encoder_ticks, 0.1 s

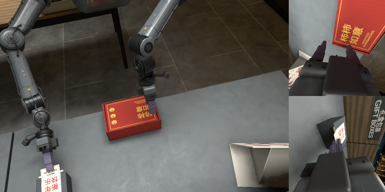R joints 76 37 -120 55 9 -15 21, 792 -369 934, 90 3 -43, 43 1 90, 3. L joints 99 12 -116 69 -62 3 59, 647 94 998, 28 -1 -96, -96 1 -28, 67. Torso joints 473. Base. Camera 1278 -12 1861, -62 8 -78, 22 97 -8
2913,2474,678,2678,2146,1872,2282,3,3176,2185,727,2837,1347,2084,2720,67,473,0,0,2048

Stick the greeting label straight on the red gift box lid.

2913,2474,678,2680,2146,1870,2282,0,3176,2187,727,2840,1347,2083,2721,67,473,0,0,2048
